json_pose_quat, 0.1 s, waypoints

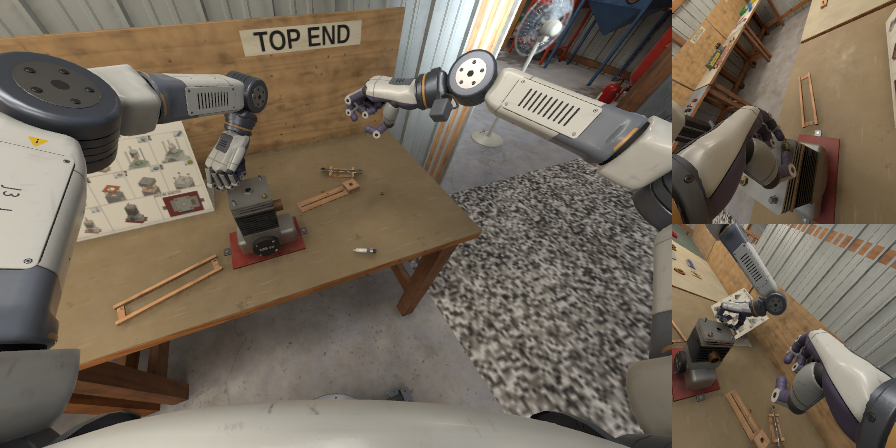R 633 -51 360, 21 45 -87, 37 78 50, 11, tips 18 29 107, 18 65 108, 6 44 74, -10 41 66, -21 39 59. L 599 263 218, 0 0 -100, 84 -54 0, 8, tips 17 -30 107, 18 -63 108, 6 -43 74, -10 -40 66, -21 -39 60. Base. Head 0 50. Camera 127 0 636, 64 0 -77, 0 -100 0
{"right": {"position": [0.633, -0.051, 0.360], "rotation": [0.057, 0.213, 0.943, 0.251], "gripper": 0.011, "thumb": [0.018, 0.029, 0.107], "index": [0.018, 0.065, 0.108], "middle": [0.006, 0.044, 0.074], "ring": [-0.010, 0.041, 0.066], "little": [-0.021, 0.039, 0.059]}, "left": {"position": [0.599, 0.263, 0.218], "rotation": [0.001, -0.876, -0.482, 0.000], "gripper": 0.008, "thumb": [0.017, -0.030, 0.107], "index": [0.018, -0.063, 0.108], "middle": [0.006, -0.043, 0.074], "ring": [-0.010, -0.040, 0.066], "little": [-0.021, -0.039, 0.060]}, "base": [0.000, 0.000, 0.000], "head": [-0.001, 0.879]}

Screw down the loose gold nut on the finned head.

{"right": {"rotation": [0.060, 0.215, 0.942, 0.251], "thumb": [0.017, 0.028, 0.107], "index": [0.017, 0.066, 0.108], "middle": [0.006, 0.044, 0.075], "ring": [-0.010, 0.041, 0.065], "little": [-0.021, 0.040, 0.059]}, "left": {"position": [0.600, 0.264, 0.219], "gripper": 0.002, "thumb": [0.018, -0.033, 0.107], "index": [0.019, -0.057, 0.108], "ring": [-0.010, -0.039, 0.065]}, "head": [-0.018, 0.877]}
